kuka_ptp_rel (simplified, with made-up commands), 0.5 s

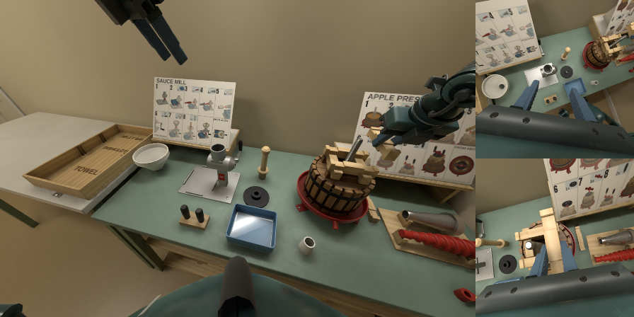R joints 94 78 -76 112 -105 87 48, 481 -406 318, 48 -13 -87, -26 -97 0, 23. L joints 118 37 -73 83 -74 95 8, 502 136 522, 35 -35 -87, -71 -70 0, 60. Torso joints 366. Base. Head 0 40. Camera 115 0 564, 77 0 -64, 0 -100 0

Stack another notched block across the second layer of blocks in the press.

R: PTP_REL {A1 -4.05, A2 -0.21, A3 -1.94, A4 0.28, A5 -3.30, A6 -4.72, A7 2.12}
R: GRIP(0.3)
L: PTP_REL {A1 0.02, A2 -0.06, A3 -0.01, A4 -0.02, A5 -0.01, A6 0.00, A7 0.03}
